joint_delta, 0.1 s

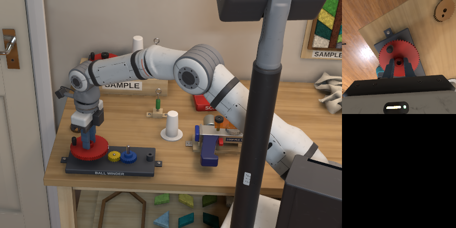R joints -81 54 64 0 62 -11, 164 681 76, 0 -1 -100, 100 4 0, 24. Torso joints 488. Camera -975 -23 1111, 76 30 -57, 39 -92 4

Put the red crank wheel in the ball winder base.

R500509505500485500477
